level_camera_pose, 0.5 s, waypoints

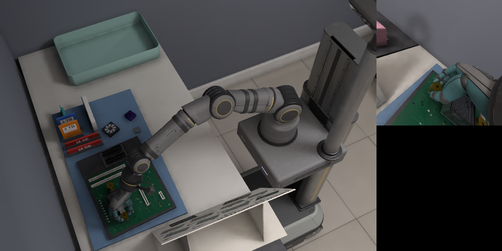R -237 1333 587, 13 97 -21, -86 1 -51, 17, tips 11 24 104, 20 53 105, 5 54 105. Base. Camera 1398, -2 81 58, 100 2 0
R441833397513597479414501449017t500500500i500500500m500500500 B500500500

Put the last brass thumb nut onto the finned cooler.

R441833397507597477404501473003t504513496i499494498m499493498
